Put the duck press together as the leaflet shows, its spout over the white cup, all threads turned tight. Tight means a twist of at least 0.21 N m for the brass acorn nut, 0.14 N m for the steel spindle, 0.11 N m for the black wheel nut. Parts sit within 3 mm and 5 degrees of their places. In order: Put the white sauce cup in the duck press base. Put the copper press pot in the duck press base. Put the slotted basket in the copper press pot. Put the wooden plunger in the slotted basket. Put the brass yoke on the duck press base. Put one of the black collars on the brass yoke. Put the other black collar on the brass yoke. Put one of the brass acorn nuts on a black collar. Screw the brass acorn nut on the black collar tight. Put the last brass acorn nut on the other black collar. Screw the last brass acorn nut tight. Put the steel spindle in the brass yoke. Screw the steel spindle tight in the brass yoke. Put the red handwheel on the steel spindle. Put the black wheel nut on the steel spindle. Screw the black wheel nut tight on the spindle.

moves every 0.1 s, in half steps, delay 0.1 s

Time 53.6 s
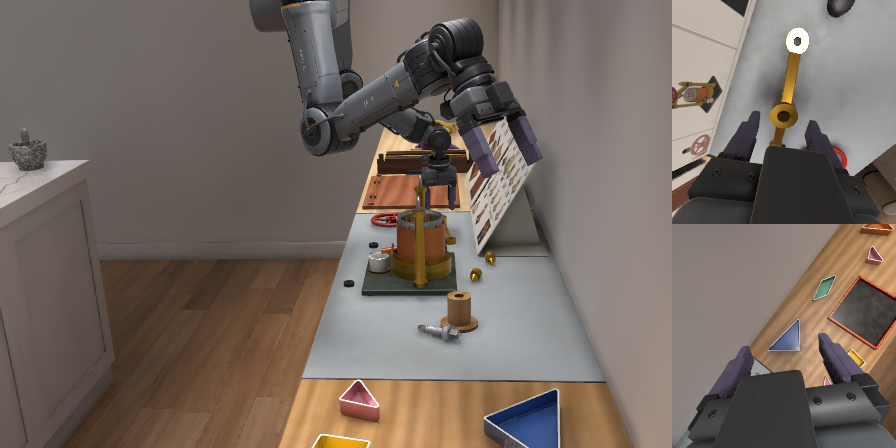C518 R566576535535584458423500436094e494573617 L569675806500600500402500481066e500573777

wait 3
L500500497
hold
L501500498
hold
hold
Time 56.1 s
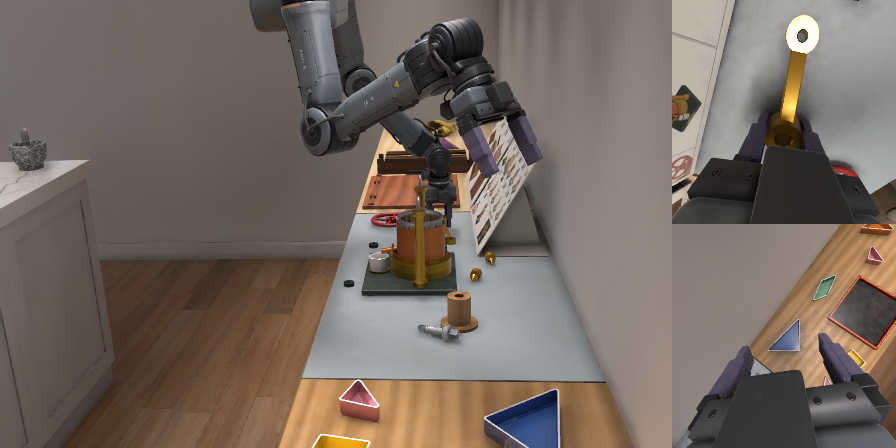C518 R566576535535584458423500436094e494573617 L568689806500600500402500482044e510571780

L500500500500500500490
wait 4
L500476500e477506490
L500450500e455510485
L506428502e446508486
L508416507e454506487
L505438504e471504488
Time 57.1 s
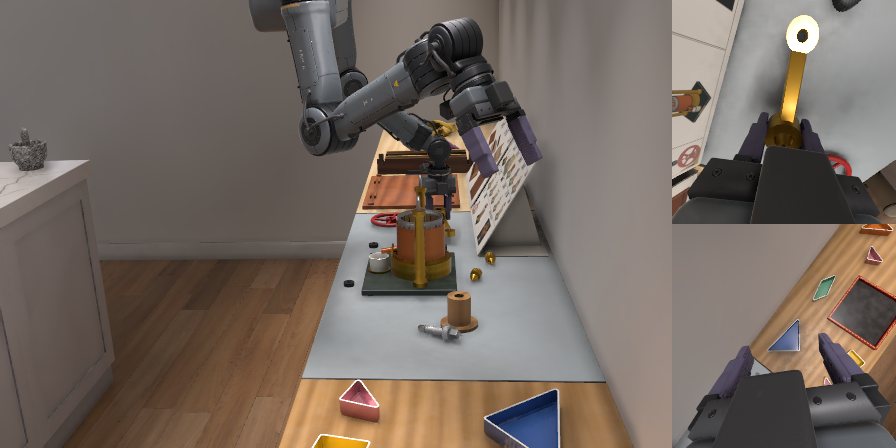C518 R566576535535584458423500436094e494573617 L568680806500600500402500481044e502572777

L500472503e490502494
Le497502497
hold
hold
hold
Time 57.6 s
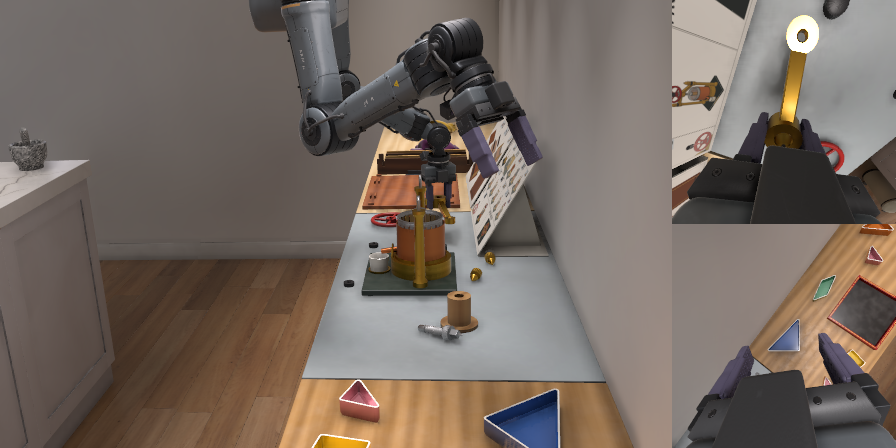C518 R566576535535584458423500436094e494573617 L568673806500600500402500482044e498573776

hold
hold
L503494503
L505494504
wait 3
B499499500
B493497500
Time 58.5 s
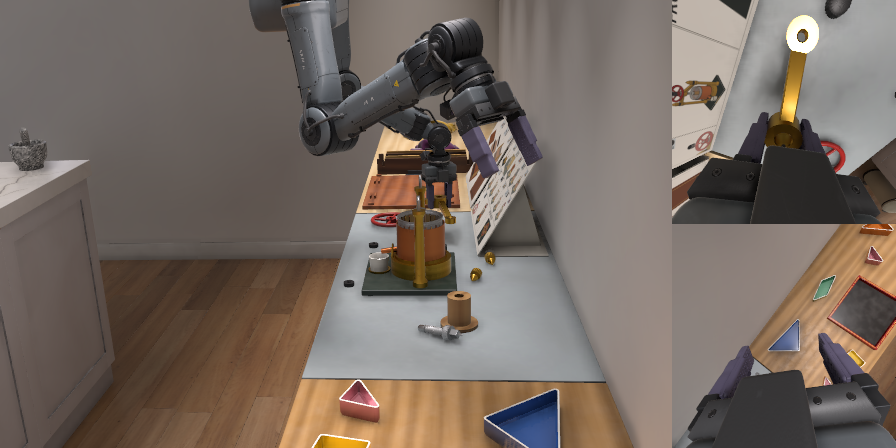C518 R566576535535584458423500436094e494573617 L569673806500600500402500482044e498573776

L500494500 B481494500
B468490500
B457486501
B449482501
B444481501
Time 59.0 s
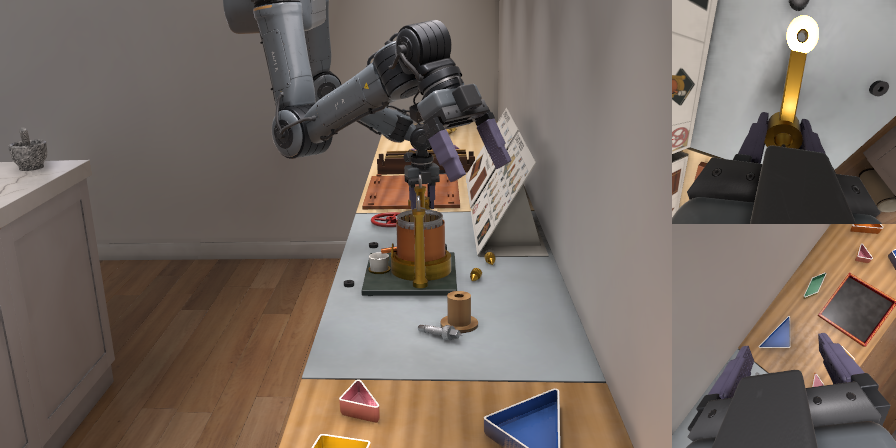C518 R547576531535584458423500436094e475573613 L549673802500600500402500481044e479573772

B444481500
B447482500
B452484501
B461487501
B473491500
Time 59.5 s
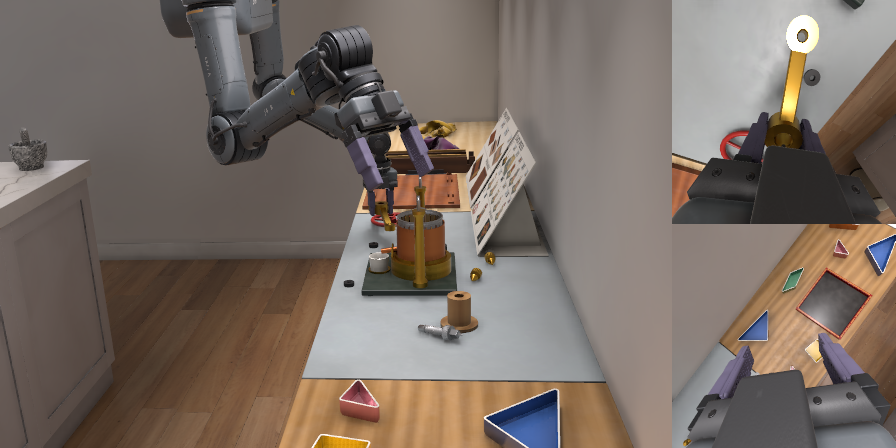C518 R518576525535584458423500436094e446573607 L519673796500600500402500481044e450573765

B486495500
hold
hold
hold
hold
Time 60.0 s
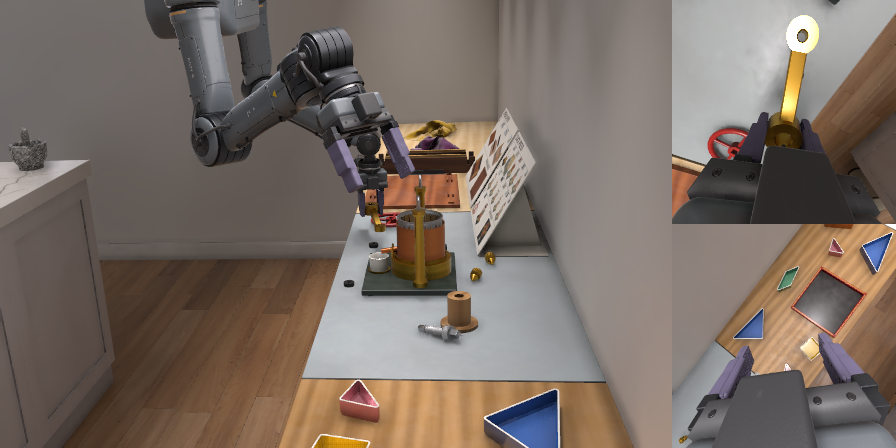C518 R515576524535584458423500436094e443573606 L517672795500600500402500481044e446573765

hold
hold
hold
L504470493500502500500
L506446481500504500500
L512432458500506500500
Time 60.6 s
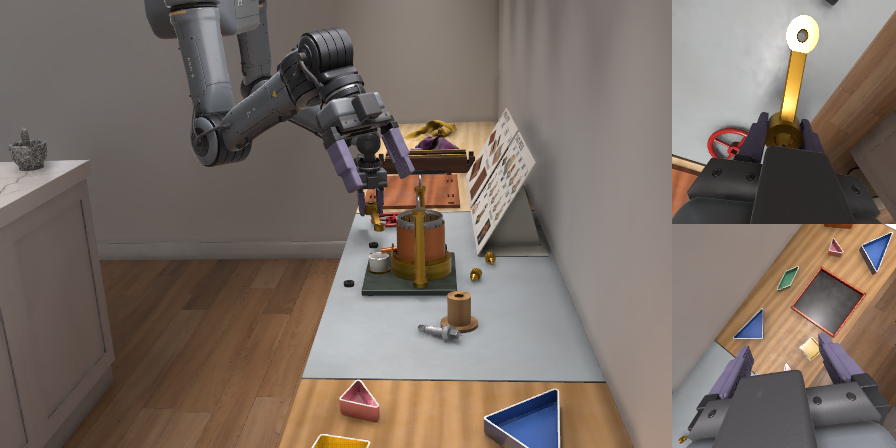C518 R515576524535584458423500436094e443573606 L517669794500600500402500482044e444573762

L516430435500508500500
L518432418500508500500
L510438411500508500500
L502444409500510500500
L493448407500510500500
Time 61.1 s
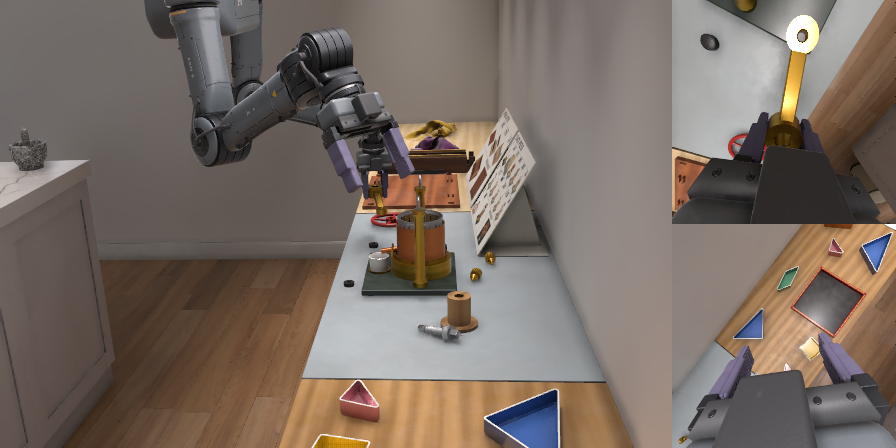C518 R515576524535584458423500436094e443573606 L520652774500600501401500489044e436574751

L484452405500508500500
L479454405499508502500
L479452405497510500500
L484450405498510499500
L501450406500508500500
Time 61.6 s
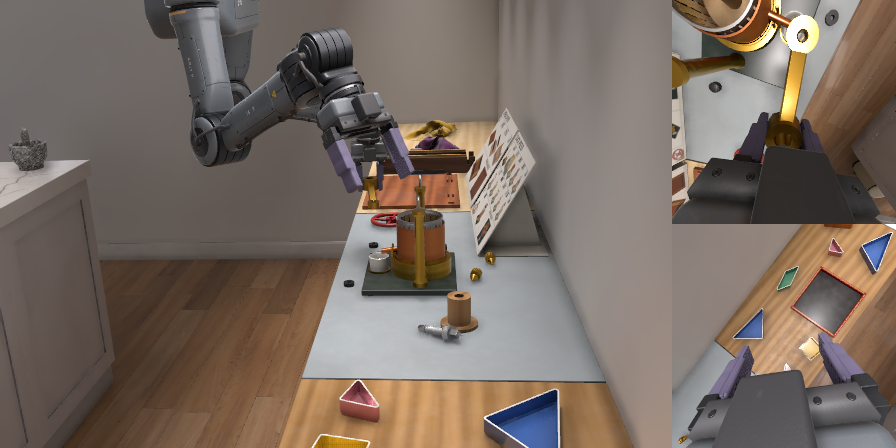C518 R515576524535584458423500436094e443573606 L515639748500600501400500497044e426573745

L520448412500508500500
L548446420500508500500
L567450428500508500500
L583456440498510499500
L590460451498510499500
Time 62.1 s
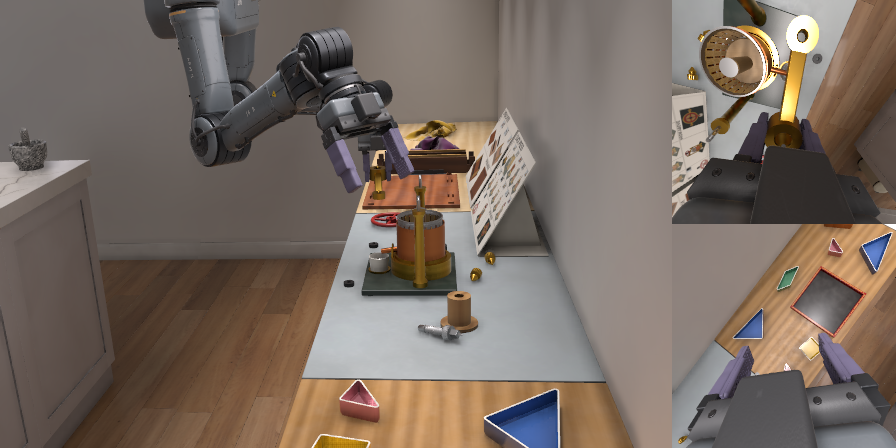C518 R515576524535584458423500436094e442573606 L525627727500600501400500505044e440575740

L588468459500508500500
L581478467500506500500
L558490479498504499500
L533500489498502499500
L513504498500502500500
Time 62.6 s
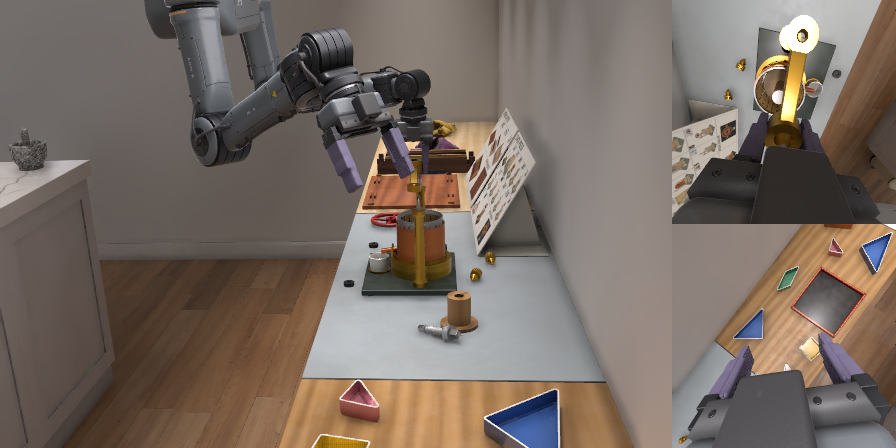C518 R515576524535584458423500436094e443573606 L545623717500600500401500511044e459574737

L506500500
hold
hold
hold
hold
L503496500
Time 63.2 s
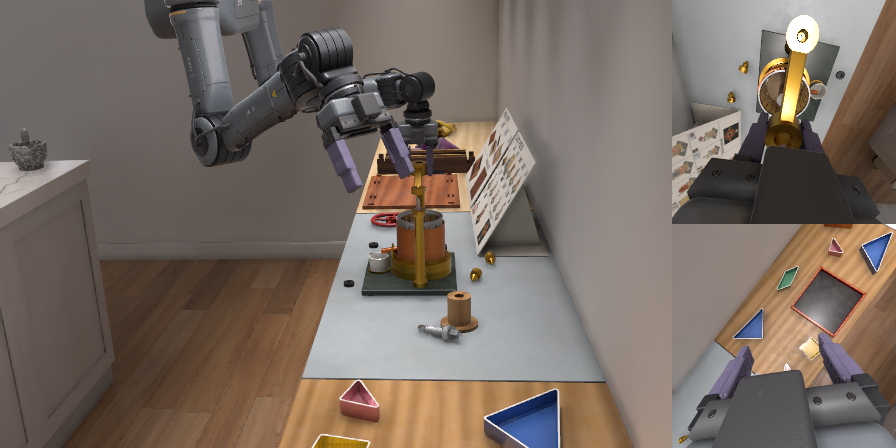C518 R515576524535584458423500436094e443573606 L546624717500600501401500512044e460574737

L503500500
L503502500
L500504500
L500504500
L500504500
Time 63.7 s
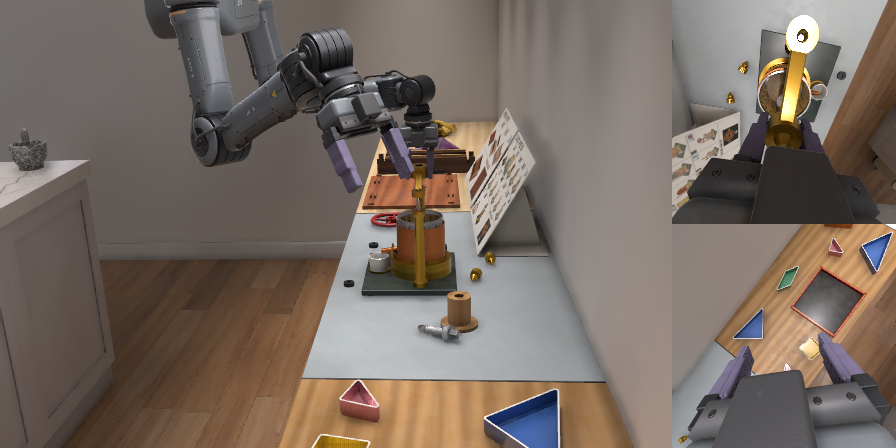C518 R515576524535584458423500436094e443573606 L546626717500600501401500512044e460574738

L503504500
L503504500
L502502501
L502502501
L500504500
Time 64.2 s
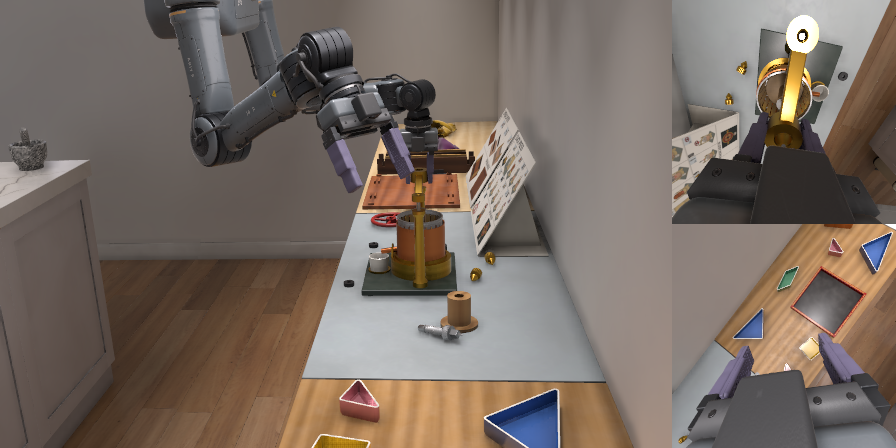C518 R515576524535584458423500436094e443573606 L546629717500600501401500512044e460574739

L501504498
L503504500
L503504500
L502502501
L500504500
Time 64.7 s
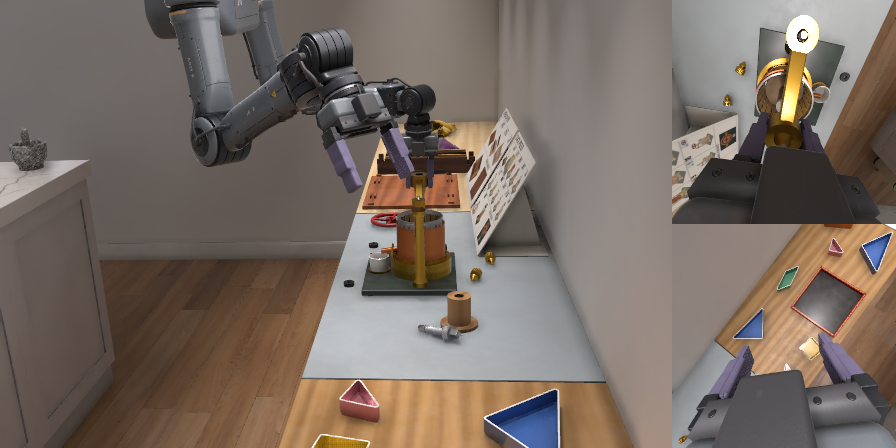C518 R515576524535584458423500436094e443573606 L546632717500600501401500512044e461574740

L502504501
L502504501
L503502500
L501506498500500500516
hold
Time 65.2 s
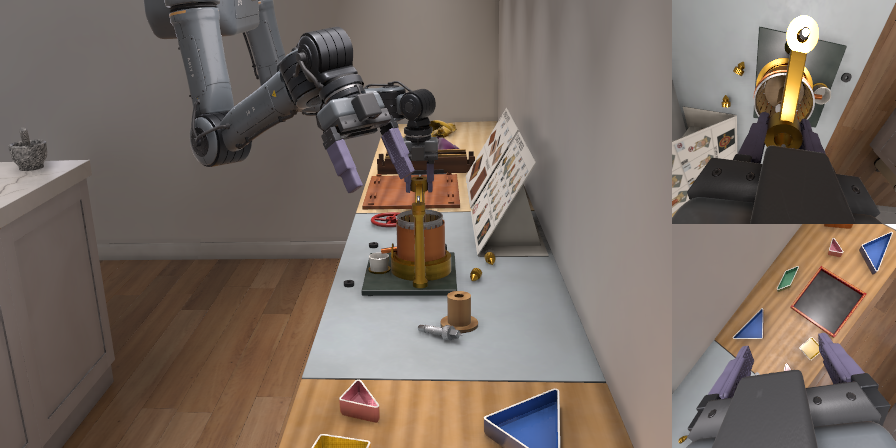C518 R515576524535584458423500436094e443573606 L546635717500600501401500512044e461574742

L502500501
hold
hold
hold
hold
hold
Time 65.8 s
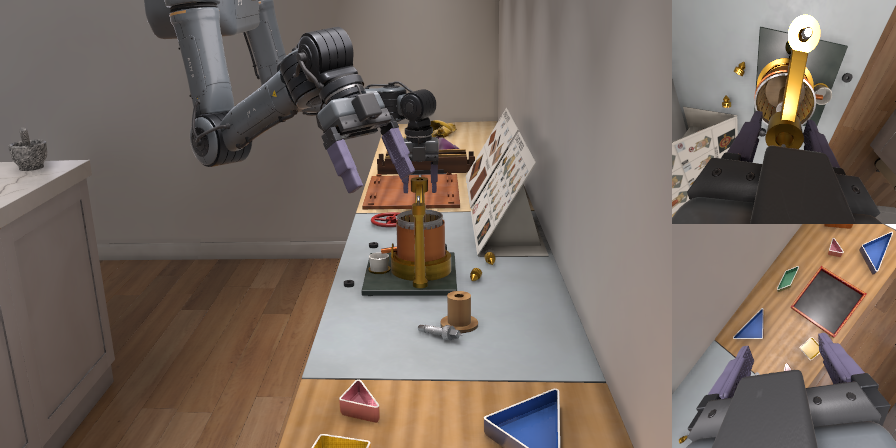C518 R515576524535584458423500436094e443573606 L546635717500600501401500512060e461574742

hold
hold
L498500499
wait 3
L499478502
L497454500
L494436498
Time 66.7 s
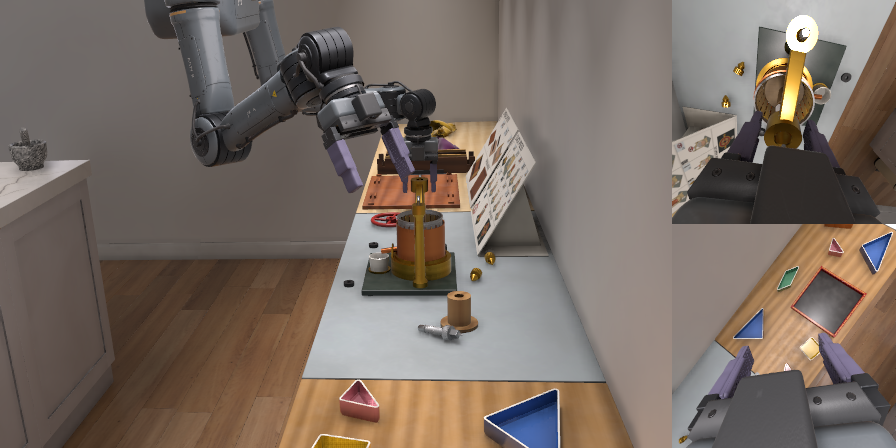C518 R515576524535584458423500436094e443573606 L546631717500600501401500512060e460574740

L483432496500500500477
L448456493
L415488488e421508506
L405524485e416506528
L414554487e428502541
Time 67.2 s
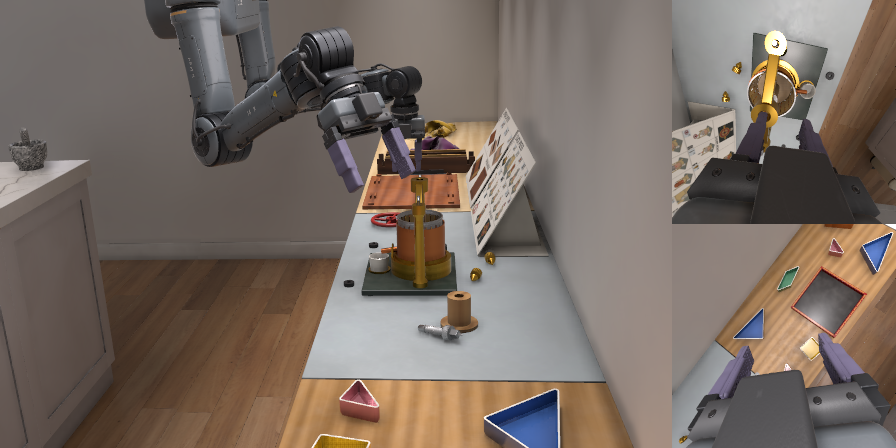C518 R515576524535584458423500436094e443573606 L535620715501600500401501512040e449575736

L429574487500498500500
L439586488
L449592488
L454594489
L458596490
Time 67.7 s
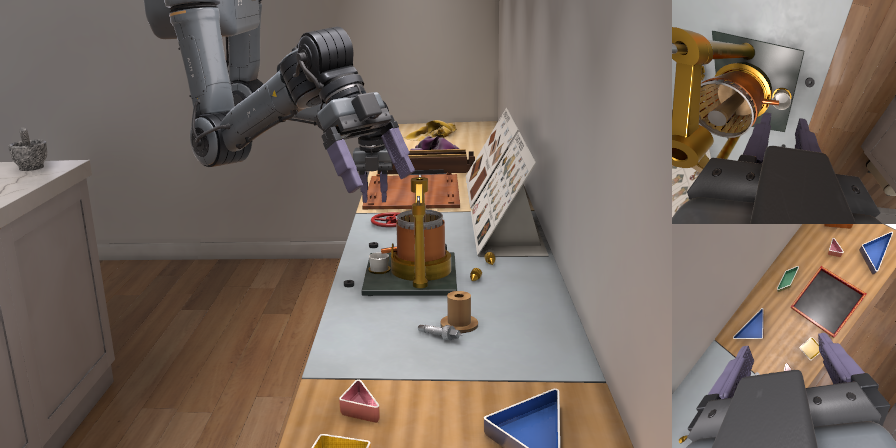C518 R515576524535584458423500436094e443573606 L515643711500600501401500511037e437574754

L461598490
L462596492
L460594492
L460590495
L464580496
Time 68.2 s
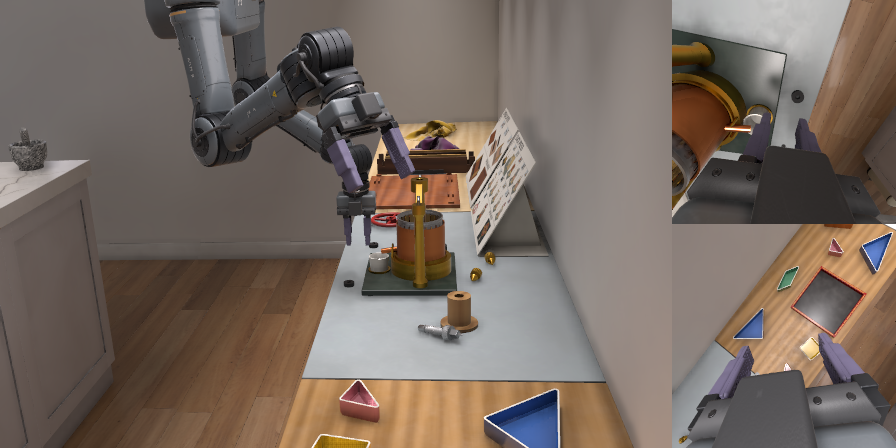C518 R515576524535584458423500436094e443573606 L503670709500600501401500511037e443574760

L474558496
L485536495
L494516498
hold
hold
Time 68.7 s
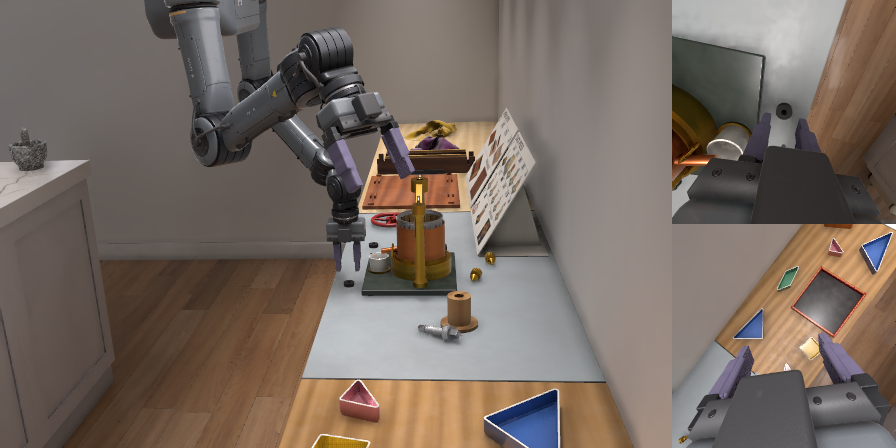C518 R515576524535584458423500436094e443573606 L499682708500600501401500511037e445574758

hold
hold
L500518500
L497534500499500502500
L498536499
L500532500
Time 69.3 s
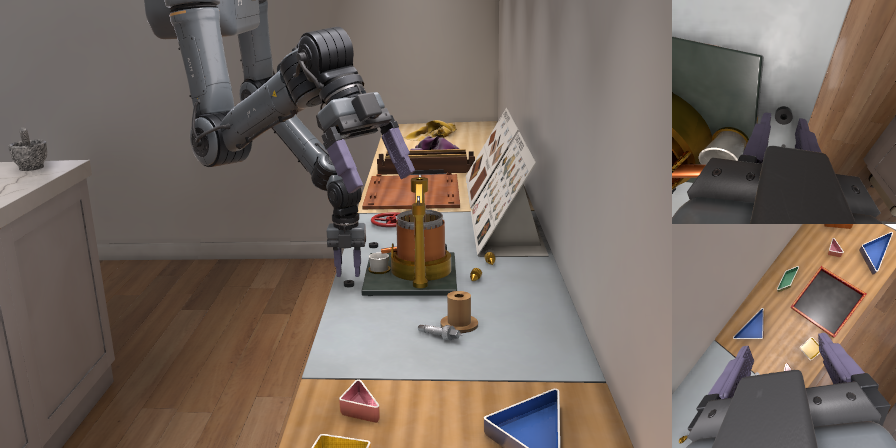C518 R515576524535584458423500436094e443573606 L498688709500600500401500511037e447574755

L501526498
L500520500
L500512500
hold
hold
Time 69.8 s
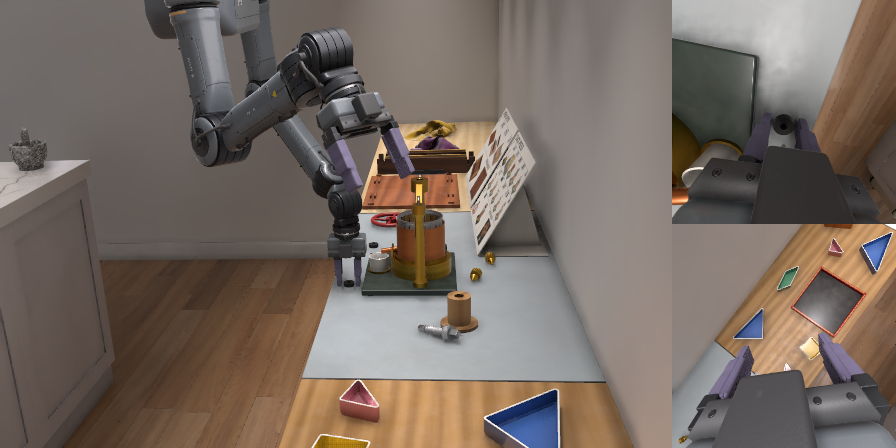C518 R515576524535584458423500436094e443573606 L498692708500600500401500511037e450575753

L497500500500500500463
L499500502
hold
hold
hold
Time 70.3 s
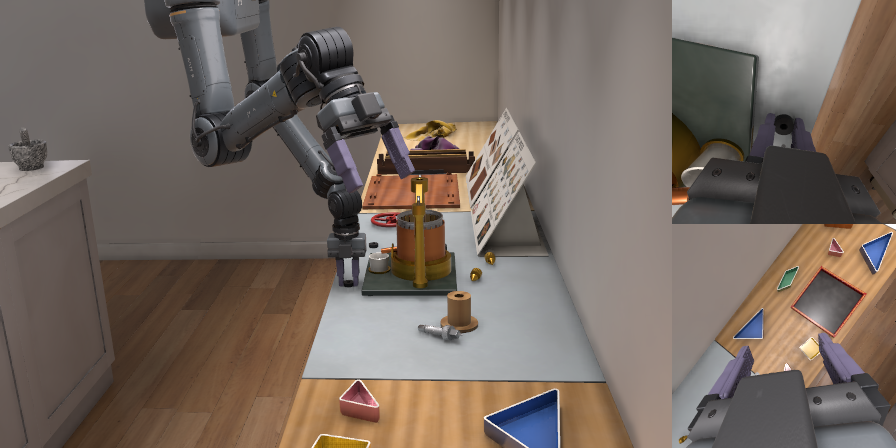C518 R515576524535584458423500436094e443573606 L498692709500600500401500511026e450575753

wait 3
L501472498
L503442497
L508420497
L516406493e463496521
L529400488
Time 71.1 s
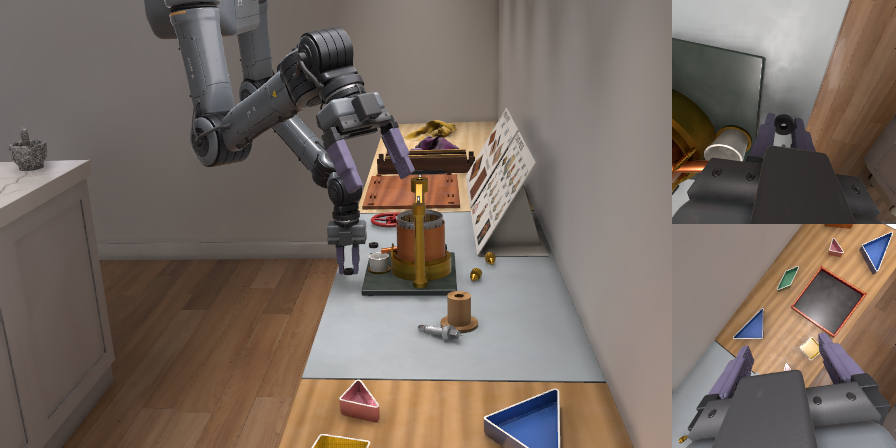C518 R515577524535584458423500436094e443573606 L500678708500600500401500511026e443574759

L536404483
L543406481
L545408478
L549410476
L552410476
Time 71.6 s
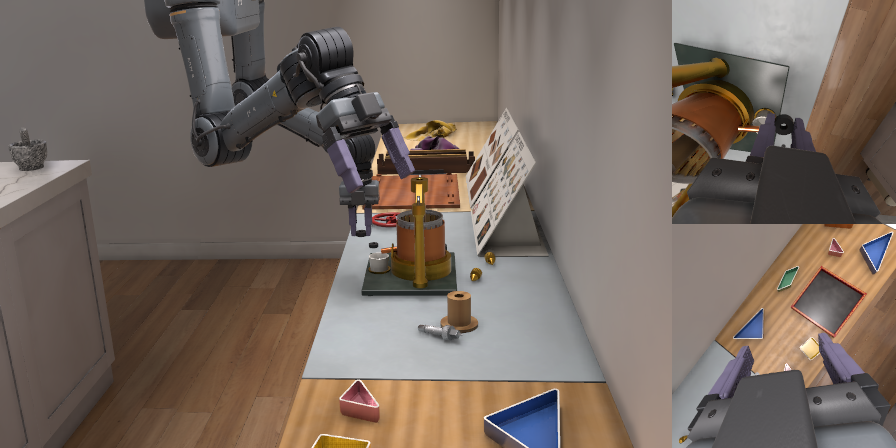C518 R515576524535584458423500436094e443573606 L510652703500600500401500511026e441575753

L555412476
L558416476
L566424472
L574436472
L582460472
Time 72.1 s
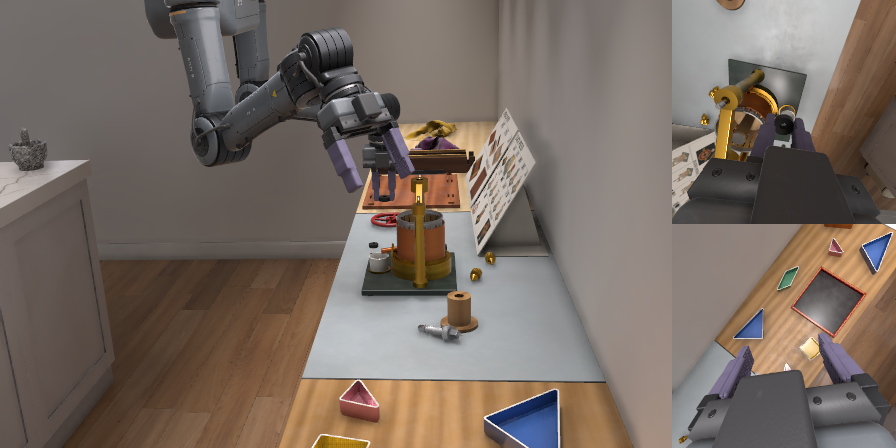C518 R515576524535584458423500436094e443573606 L527629696500600500401500511026e451575738

L580484477
L558502484
L533512492
L513512498
L504506498
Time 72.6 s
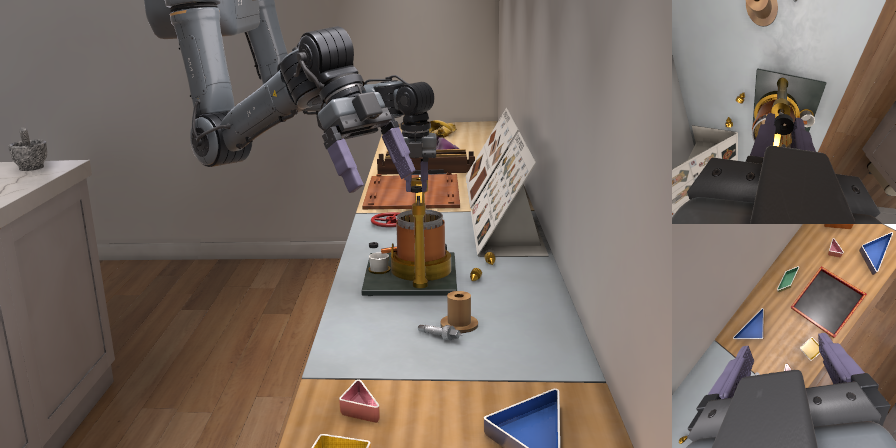C518 R515576524535584458423500436094e443573606 L543627691499600500401499511026e464572733

hold
hold
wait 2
L500502503
L500506503
L500510500
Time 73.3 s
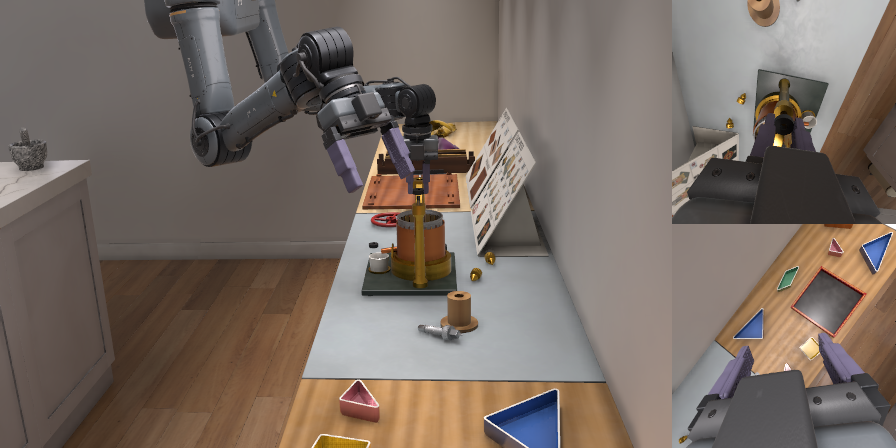C518 R515576524535584458423500436094e443573606 L543628691500600500401500511026e464572734

L500510500
L500510500
L500510500
L500508500
L502508501
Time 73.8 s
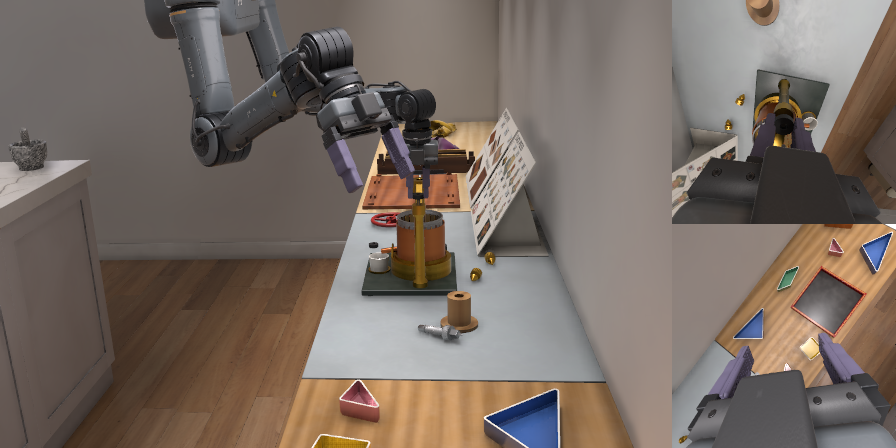C518 R515576524535584458423500436094e443573606 L543631691500600500401500511026e465572734

L500510500
L500510500
L500510500
L500510500
L500508500
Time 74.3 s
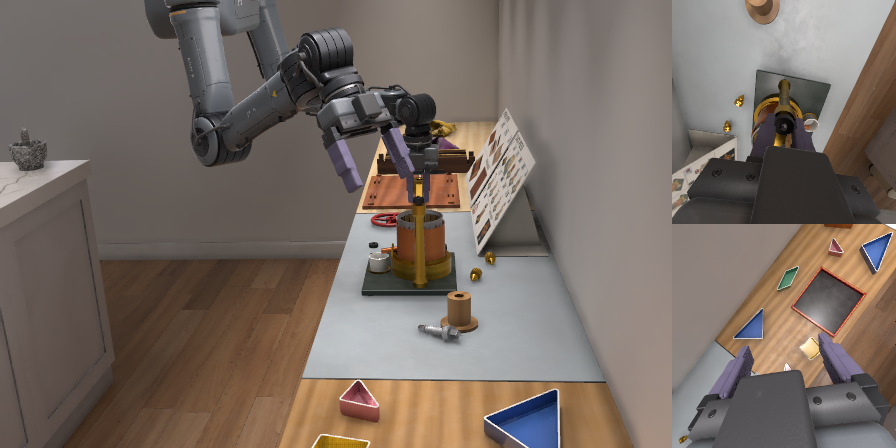C518 R515576524535584458423500436094e443573606 L543634691500600500401500511026e466572735

L500506500500502500516
hold
L498502499500500500500
hold
hold
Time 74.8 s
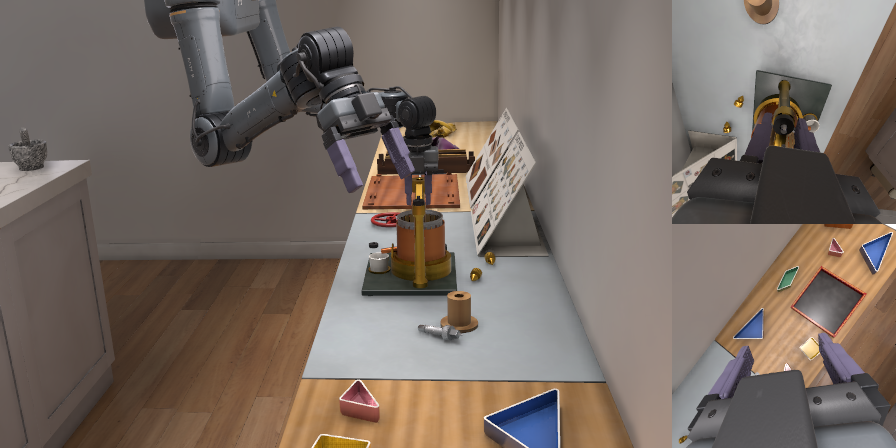C518 R515576524535584458423500436094e443573606 L543635691500600500401500511042e466572735

hold
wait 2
L500476500
L497452503500500500506
L483444520500498500500
L465450541500494500500
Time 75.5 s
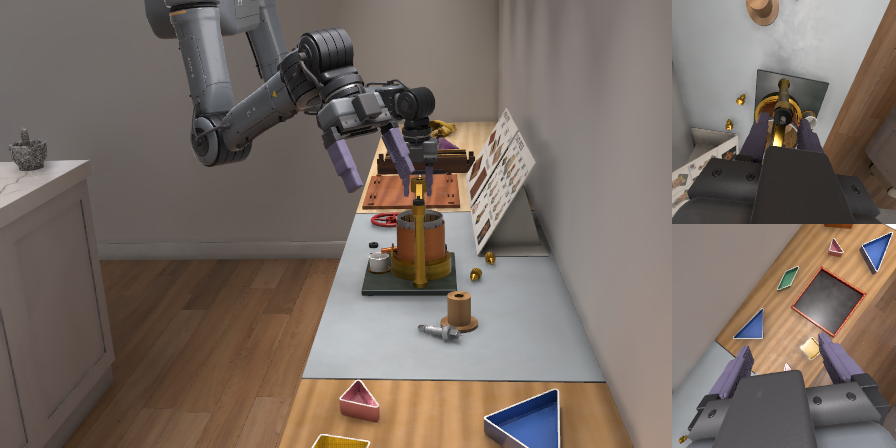C518 R515576524535584458423500436094e443573606 L541626693500600500401500511043e462573734

L447478562500494500500
L438508576502494501500
L438528584502492501500
L446538585500492500500
L453546586500494500500
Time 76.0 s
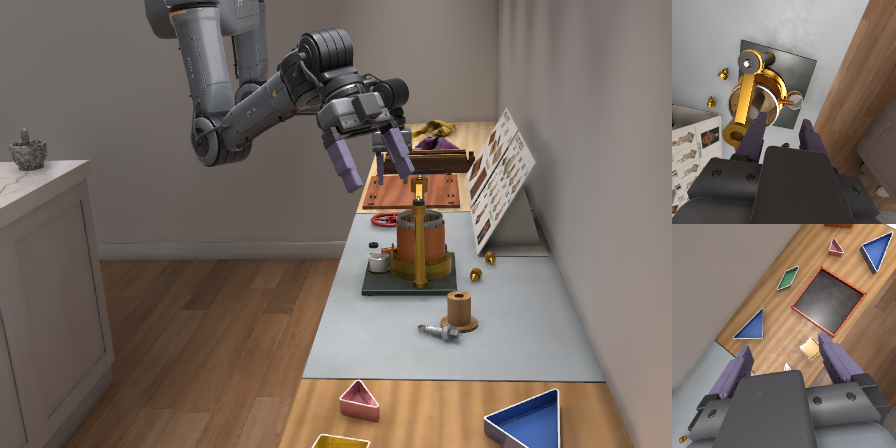C518 R515576524535584458423500436094e443573606 L526628713500600500400500504048e442575741

L463550587500494500500
L477556588500494500500
L488560587502492501500
L495562585502492501500
L501564585501494498500
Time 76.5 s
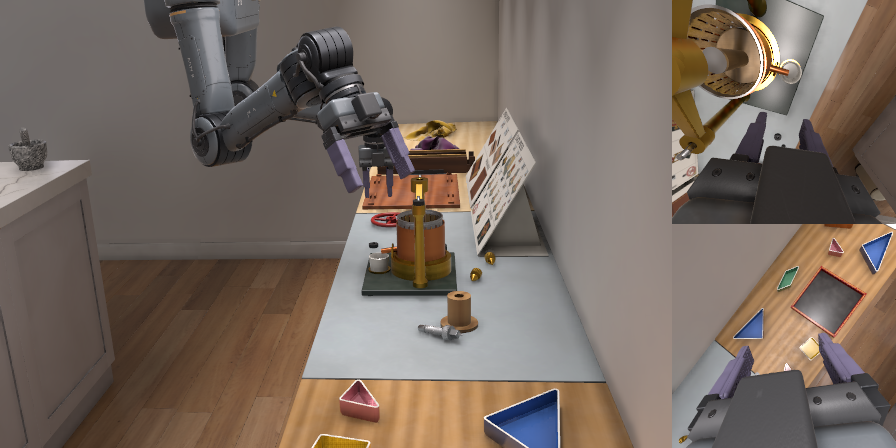C518 R515576524535584458423500436094e443573606 L520644737499600500400499498048e434574748

L504566585501494498500
L503568582500492500500e515500526
L502568581500492500500
L496568581501494498500
L492568583501494498500
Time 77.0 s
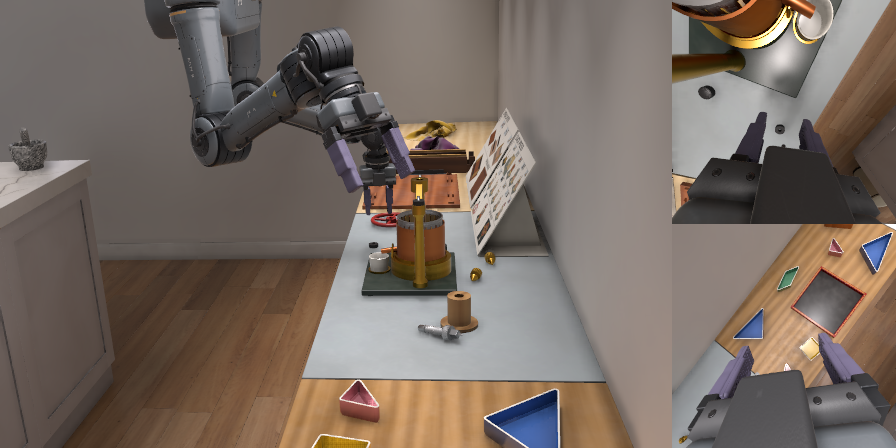C518 R515576524535584458423500436094e443573606 L521663760500600500400500491048e439574757

L489568580500492500500
L487566573498494499500
L488558566500494497500
L490544549
L494528529500498500500
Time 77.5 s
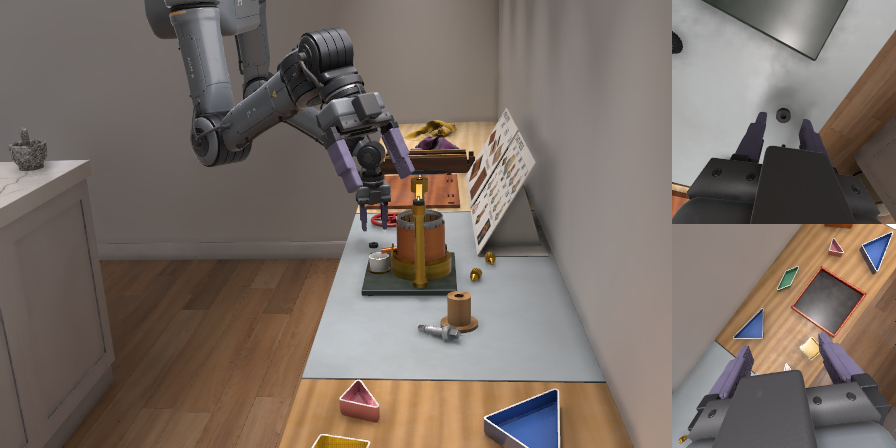C518 R515576524535584458423500436094e443573606 L518680779501600500401500486048e447573766

L497514513
hold
hold
hold
L498516499502500501500
L496534499
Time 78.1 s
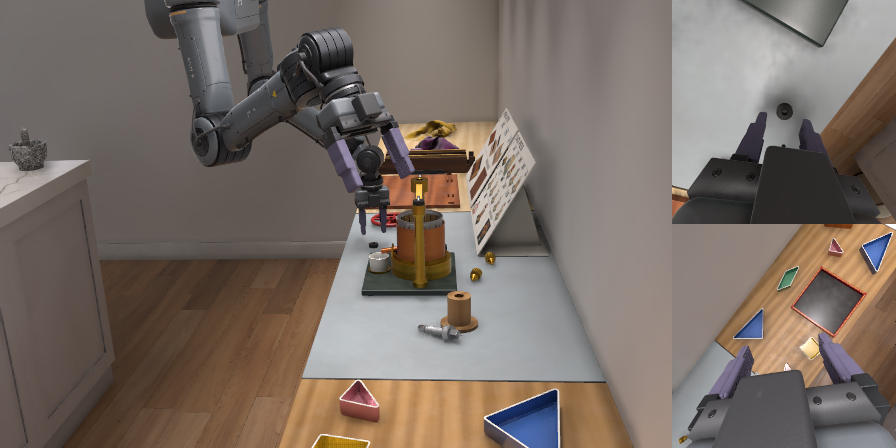C518 R515576524535584458423500436094e443573606 L517682781500600500401500485048e449572766

L498536499
L500532500
L500528500
L500522500
hold
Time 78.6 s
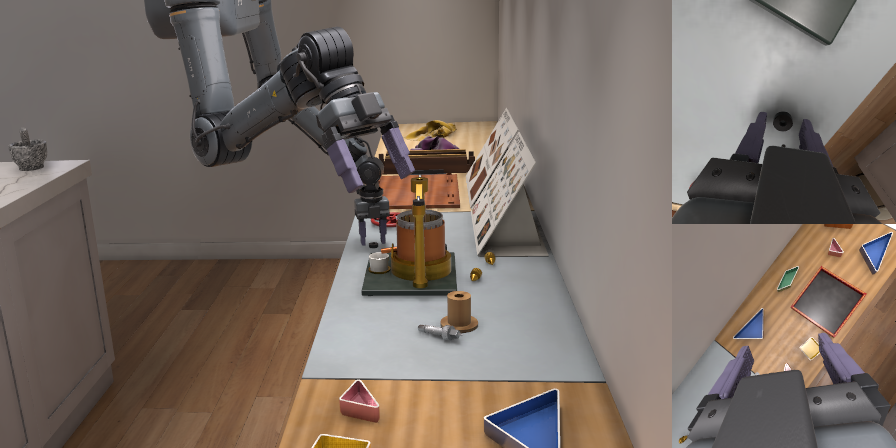C518 R515576524535584458423500436094e443573606 L517691781500600500401500485048e457572766

L500502500
hold
L501500498500500500460
L501500498500500500460
L500500500500500500460
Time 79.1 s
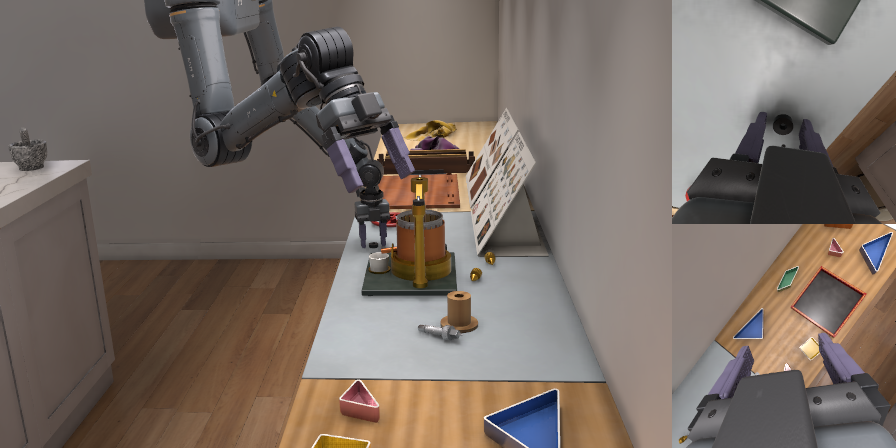C518 R515576524535584458423500436094e443573606 L517692781500600500401500485048e457572766

hold
hold
L500500500500500500461
hold
hold
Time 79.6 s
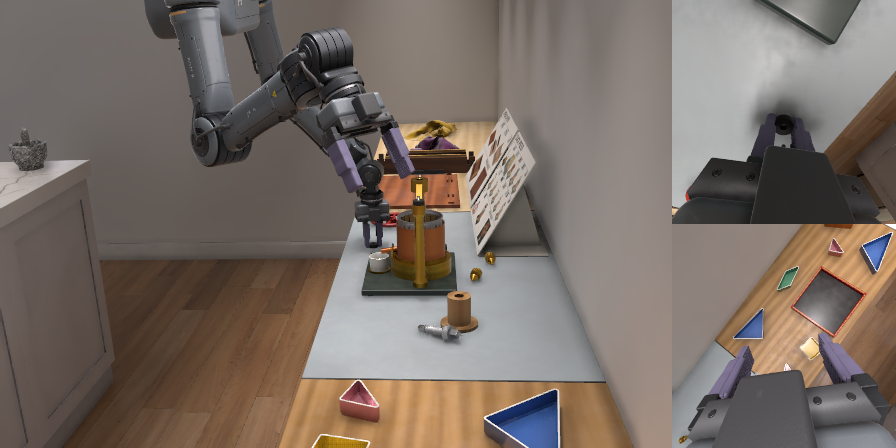C518 R515576524535584458423500436094e443573606 L517692781500600500401500485025e457572766

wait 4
L501474498
L503444497e444506494
L507420492
L516406482
L525402477
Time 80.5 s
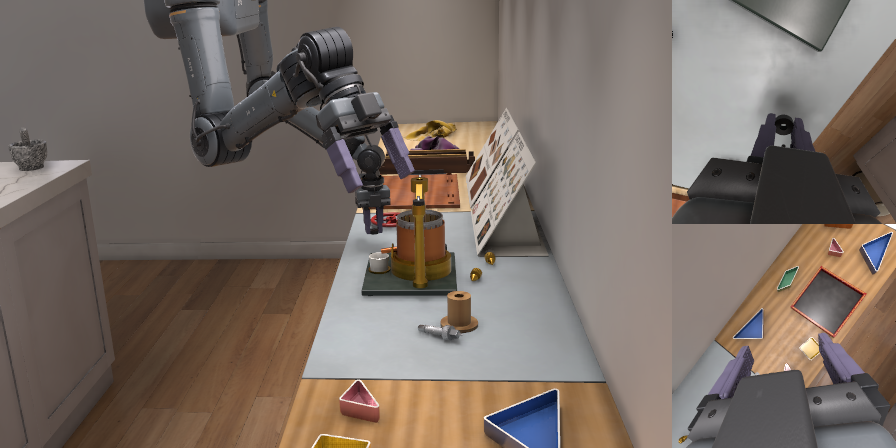C518 R515576524535584458423500436094e443573606 L518678779500600500401500485025e448573765

L530406471
L536408465
L539410460
L542412460
L544414458
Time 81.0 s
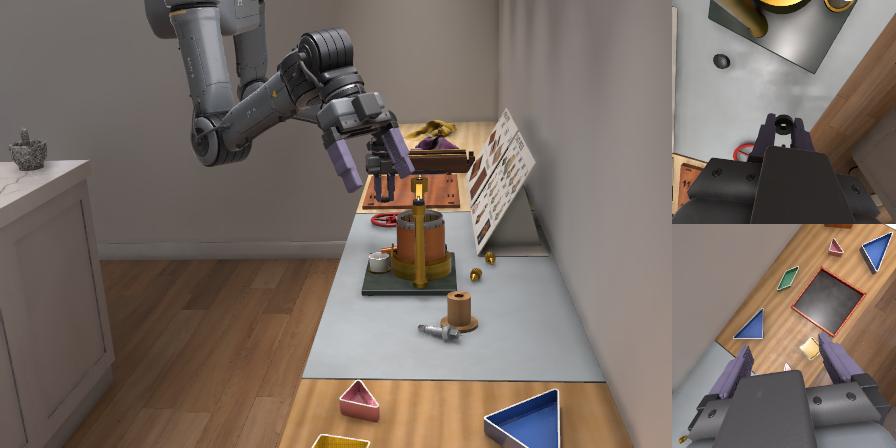C518 R515576524535584458423500436094e443573606 L527653770500600500401500485025e443574757

L545414457
L548416454
L548424447
L551436438
L550458429
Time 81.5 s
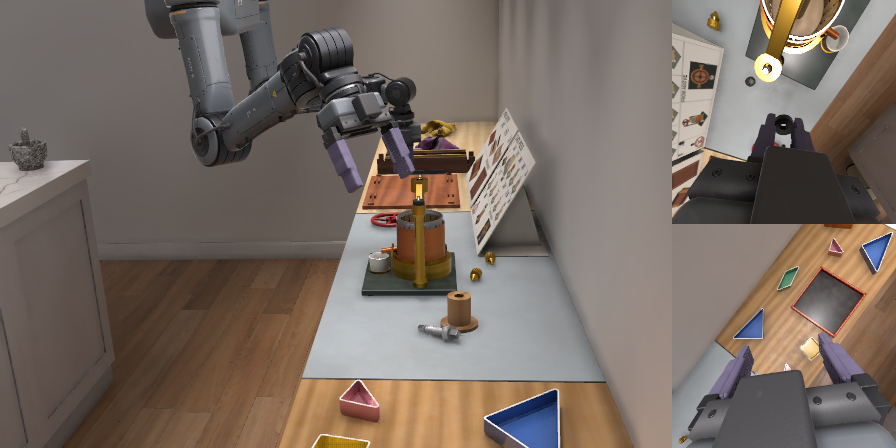C518 R515576524535584458423500436094e443573606 L540630757500600500401500485025e453575743

L546480431
L530498449
L516508472
L508510488500498500500
L502506494
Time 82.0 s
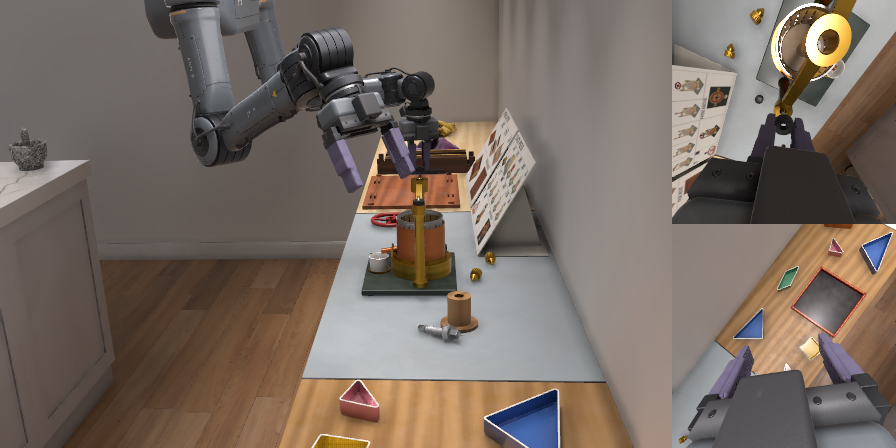C518 R515576524535584458423500436094e443573606 L549627743499600501401500485025e461574741

hold
L500500500
hold
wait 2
L500502500
L502506501
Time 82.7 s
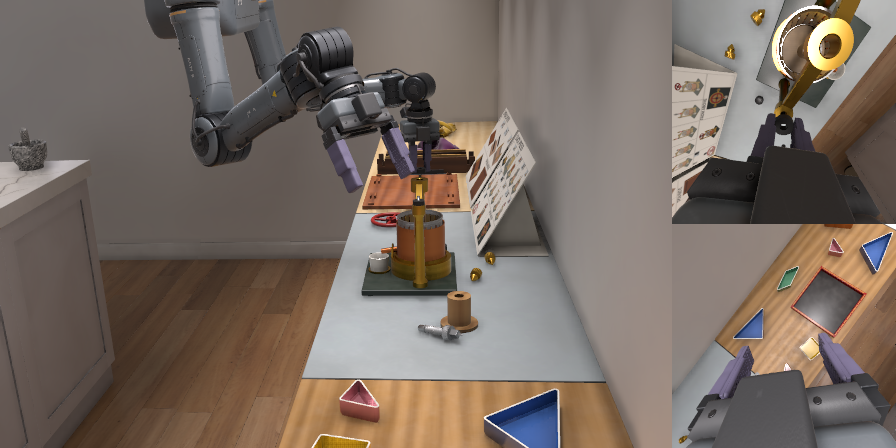C518 R515576524535584458423500436094e443573606 L549628743499600501401500485025e462574742

L500508503
L499508502
L498510499
L500510497
L500508500
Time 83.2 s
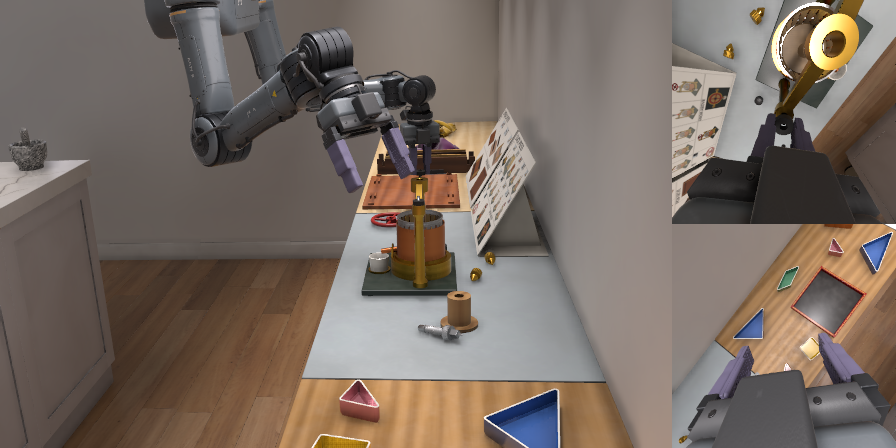C518 R515576524535584458423500436094e443573606 L549630743499600501401499485025e462574743

L500510500498500499500
L500510500
L500510500
L502508501
L500510500
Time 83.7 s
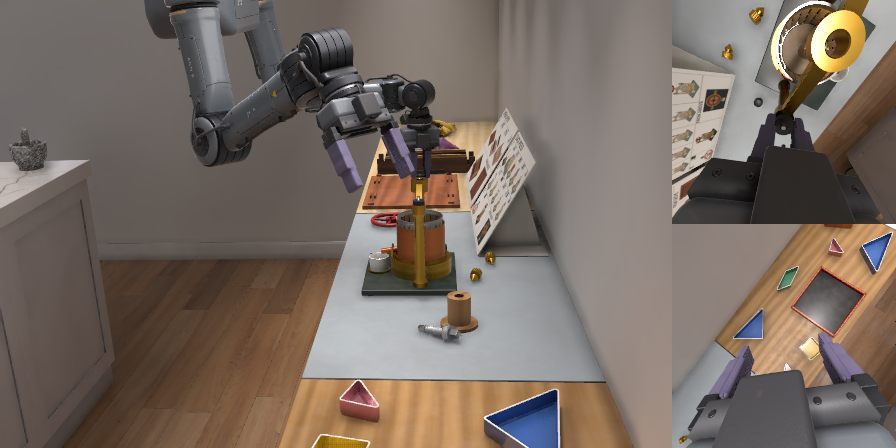C518 R515576524535584458423500436094e443573606 L549633743500600500401500485025e461574744

L500510500
L500510500500500500517
hold
hold
hold
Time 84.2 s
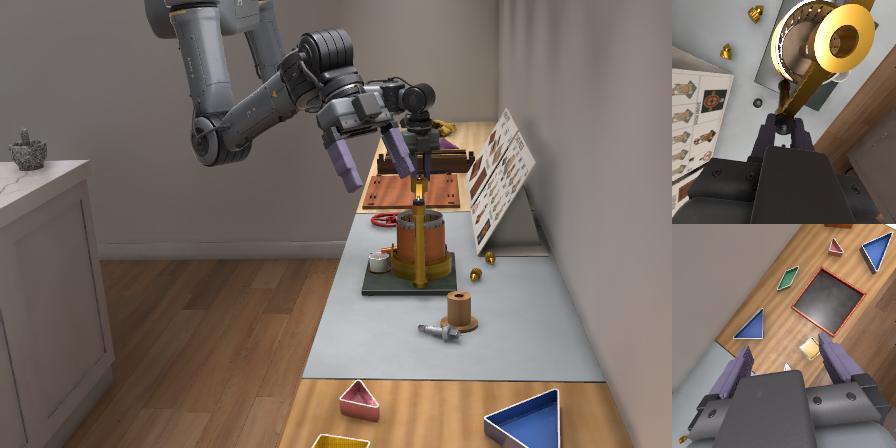C518 R515576524535584458423500436094e443573606 L549635743500600500401500485025e461574745

hold
hold
hold
hold
L500480500
L500462500
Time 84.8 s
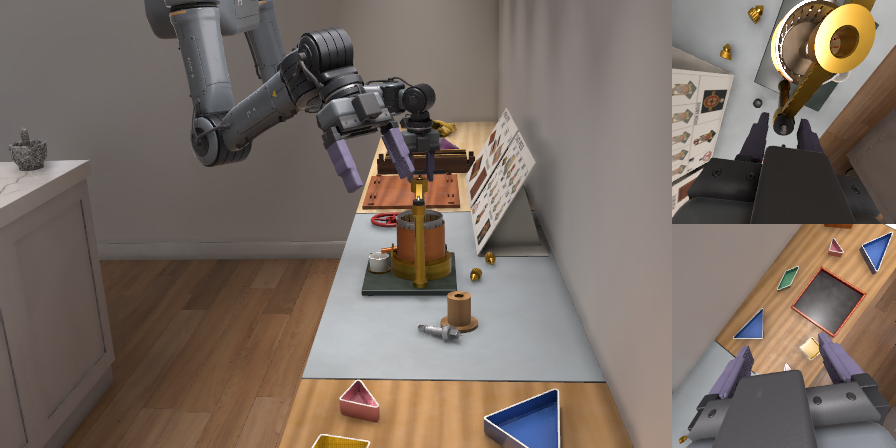C518 R515576524535584458423500436094e443573606 L549635743500600500401500485042e461574745

L494456498500492500500
L482458500500482500504
L456470502500478500500
L434480504502480501500
L423488507502496501500e425504483
